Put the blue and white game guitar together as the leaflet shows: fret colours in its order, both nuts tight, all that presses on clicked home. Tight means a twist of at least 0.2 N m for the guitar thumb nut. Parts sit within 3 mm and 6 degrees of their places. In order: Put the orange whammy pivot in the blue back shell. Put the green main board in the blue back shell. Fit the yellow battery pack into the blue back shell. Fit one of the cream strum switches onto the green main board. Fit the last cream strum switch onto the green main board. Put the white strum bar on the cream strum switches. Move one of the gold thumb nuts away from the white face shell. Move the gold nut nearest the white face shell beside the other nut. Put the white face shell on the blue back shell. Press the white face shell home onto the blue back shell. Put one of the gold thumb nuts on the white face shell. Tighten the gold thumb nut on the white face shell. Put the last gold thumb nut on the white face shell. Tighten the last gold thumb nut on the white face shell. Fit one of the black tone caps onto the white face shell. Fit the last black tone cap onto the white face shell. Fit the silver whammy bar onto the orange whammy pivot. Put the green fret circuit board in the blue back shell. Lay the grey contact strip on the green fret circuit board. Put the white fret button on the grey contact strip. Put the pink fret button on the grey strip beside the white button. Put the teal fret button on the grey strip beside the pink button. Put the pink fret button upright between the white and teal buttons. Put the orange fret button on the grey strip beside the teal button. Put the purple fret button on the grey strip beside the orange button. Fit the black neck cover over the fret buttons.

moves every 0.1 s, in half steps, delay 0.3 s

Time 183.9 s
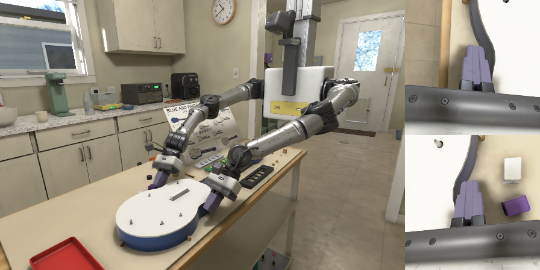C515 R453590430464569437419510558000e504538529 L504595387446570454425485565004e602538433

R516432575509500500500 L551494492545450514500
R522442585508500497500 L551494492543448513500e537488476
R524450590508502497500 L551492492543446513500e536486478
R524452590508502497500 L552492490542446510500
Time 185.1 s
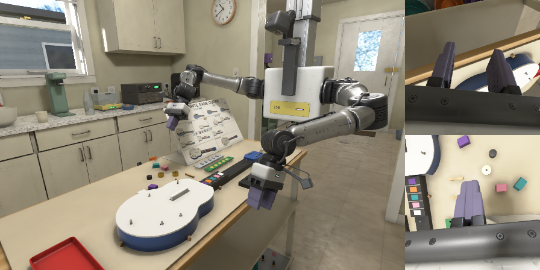C515 R465552480464578449420503560000e487500583 L537589381471592475434461435044e627532418

R522454590510502498500 L552494490526436497500e520492492
R523452592508502497500 L551492492524436497500e520492492
R521452591508500497500 L551492492523436494500e519492494
R522454590510500498500 L553492493520434492500
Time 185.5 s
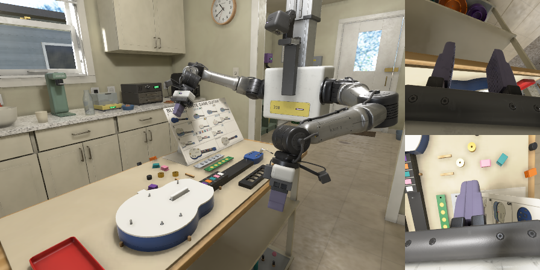C515 R470542500464581454421500561000e489497602 L549587379482597484474479406044e632530416

R521452587507502499500 L552490490518434491500
R520458580507502499500 L549492491516436490500
R515468559 L541492494514446489500
R508480538505500498500 L531494496509460491500
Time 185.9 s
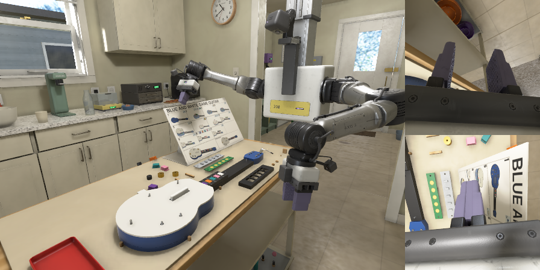C515 R476530521464584459422497562000e494499620 L561585377494600494528496404044e637528414

R503492517 L515496496504478496500
R500498504
hold
hold
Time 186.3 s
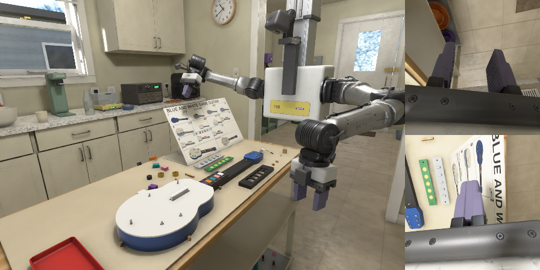C515 R477526528465585461422496562000e496501627 L567584376500600499551499414044e639528414

B500500497
B500499489
B500497477
B500495465
L498502504 B500494454
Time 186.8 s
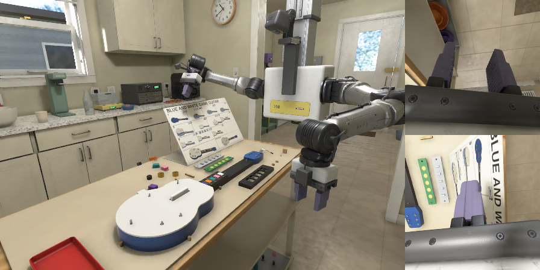C515 R477526529465585462422496562000e497501628 L566584376500600499551499414044e637528414

B501493445
B502493438
B502492431
B502491426
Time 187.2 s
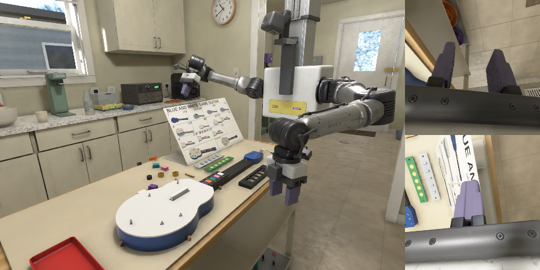C515 R474526552460585467432496573000e506501647 L540584389500600499538499407044e617528415

B503490424
B503491424
B504491425
B505492428
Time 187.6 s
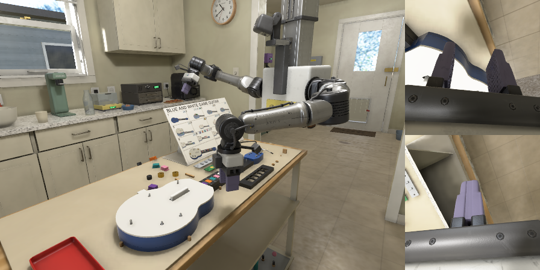C515 R474526588453585477449496586000e526501673 L503584414500600499517499401044e583528423

B504493434
B503494441
B504495450
B504496460
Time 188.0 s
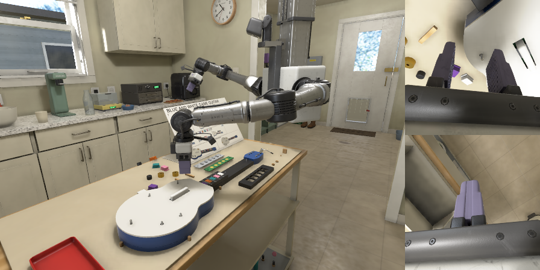C515 R479526619450585486467496594000e551501694 L474584442499600499497499400044e552528437

B502497471
B501499483
hold
L500498496
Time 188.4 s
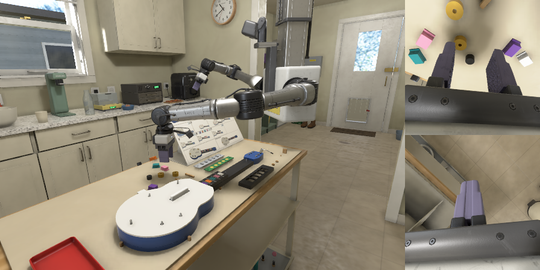C515 R487526640448585493481496598000e567501703 L457584466499600499483499401044e535528448

hold
hold
hold
hold
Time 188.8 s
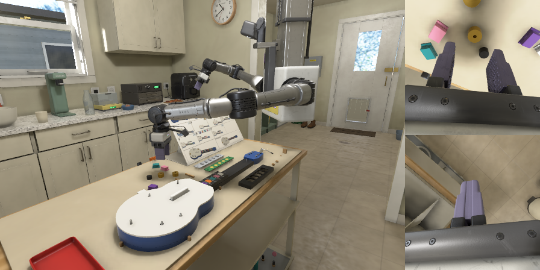C515 R489526642448585494482496598000e568501703 L455584468499600499481499402044e534528449

L496518498500484500500
L490538497500466500500
L487556495501452498500
L484566496503442499500
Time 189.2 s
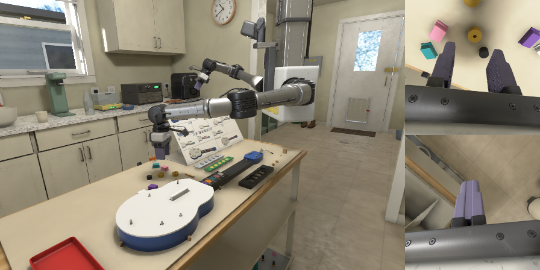C515 R489526642448585494482496598000e568501703 L455585468499600499486499401044e534529449

L488566496502446501500
L493558496500460500500
L496540498500478500500
L498524499
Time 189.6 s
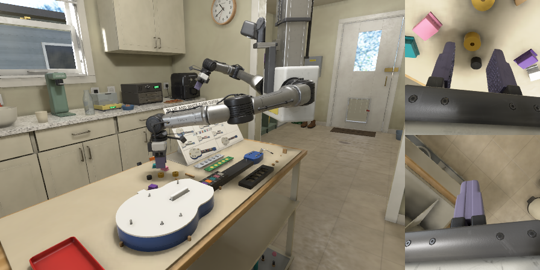C515 R489526642448585495483496598000e568501703 L452599468500600500525500403044e531536455

hold
hold
hold
L500500500500500500460
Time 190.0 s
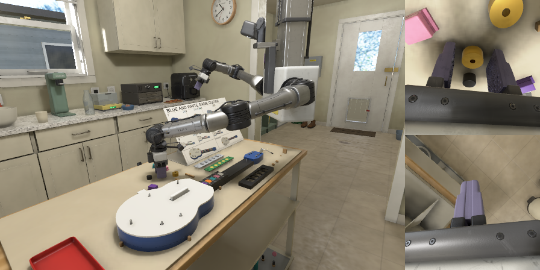C515 R489526642448585494482496598000e568501703 L451605467500600500534500406044e530540457

L500500500500500500460
L500500500500500500460
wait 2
L500500500500500500464
hold
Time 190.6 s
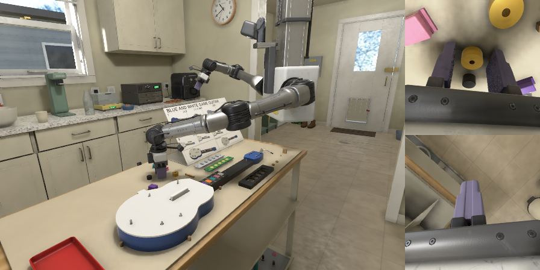C515 R489526642448585494482496598000e568501703 L451605467500600500534500406040e530540457

hold
L500496500
L500486500
L502466496500490500500e505474487
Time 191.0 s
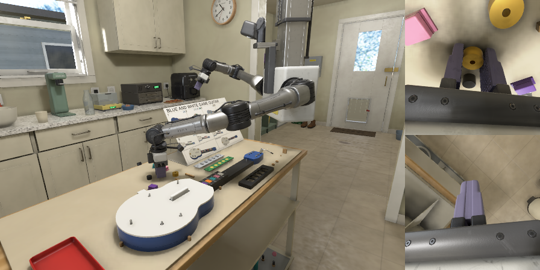C515 R489526642448585494482496598000e568501703 L451605467500600500534500406025e530540457

L505444491500474500500
L515432474500460500500
L528434454500450500500
L541450433500446500500
